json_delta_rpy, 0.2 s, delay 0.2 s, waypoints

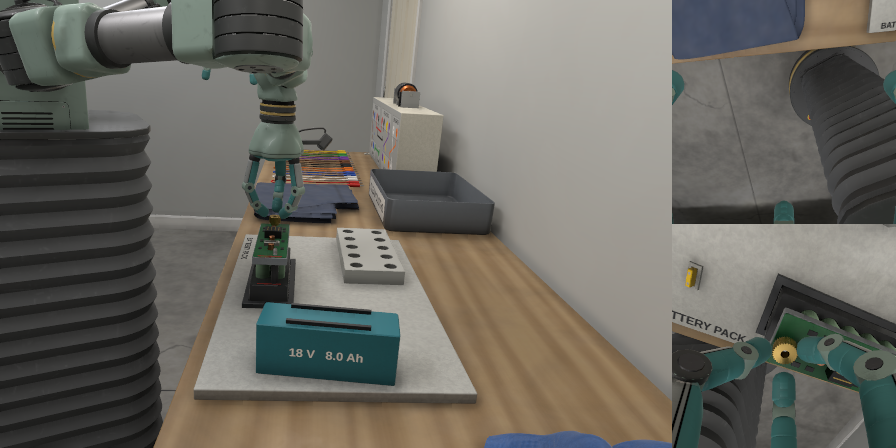R 382 -265 127, -1 0 -100, -53 -85 0, 22, tips 0 -19 147, 17 10 147, -17 9 147. L 440 103 330, 0 0 -100, 0 -100 0, 142, tips 0 82 147, 71 -41 147, -71 -41 147. Base. Camera 60 -1074 379, 46 83 -30, 88 -47 6

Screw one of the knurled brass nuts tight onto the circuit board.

{"right": {"position": {"x": -0.6, "y": -0.3, "z": 0.1}, "rotation": {"roll": 0.2, "pitch": -0.4, "yaw": 60.3}, "thumb": {"thumb_x": 0.0, "thumb_y": 0.1, "thumb_z": 0.0}, "index": {"index_x": 0.1, "index_y": 0.0, "index_z": 0.0}, "middle": {"middle_x": -0.8, "middle_y": 0.2, "middle_z": -0.1}}, "left": {"position": {"x": -0.3, "y": -0.1, "z": 0.1}, "rotation": {"roll": -0.1, "pitch": -0.1, "yaw": 0.0}}, "base": {"forward": -0.5, "left": -0.3, "turn_left": 0.0}}
